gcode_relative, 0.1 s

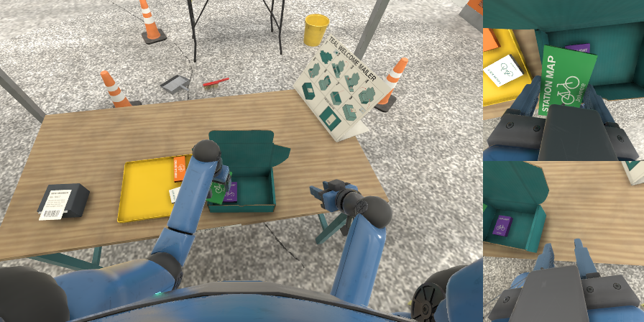R 434 -253 993, 63 23 -74, 34 -94 0, 38. L 489 88 917, 7 -4 -100, -28 -96 1, 74. Base. Head 0 57. Camera 99 0 1680, 54 0 -84, 0 -100 0

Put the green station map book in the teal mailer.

T2 G91 G1 X3.3 Y-29.9 Z-1.3 A0.8 B0.7 C3.9 S69.8
